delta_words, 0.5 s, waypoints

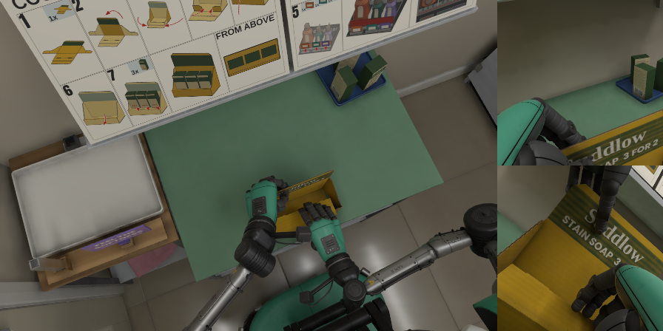R 147 1079 150, -21 82 54, -31 -58 75, 38, tips 15 18 124, 21 70 125, 4 72 126, -12 65 122, -27 67 109. L 83 971 200, 45 84 30, 29 18 -94, 0, tips 16 -41 124, 21 -53 125, 5 -51 124, -13 -49 121, -28 -50 109. Base. Camera 1134, 0 97 26, 100 0 0

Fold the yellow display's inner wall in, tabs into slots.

R down 14 away 2 tipnear 20 tipright 8 close 19t501513498i500490498m500491498r500498500l500498500 L right 1 down 9 near 3 tipleft 1t499469484i497529483m500505497r501504498l500500500 B500500500
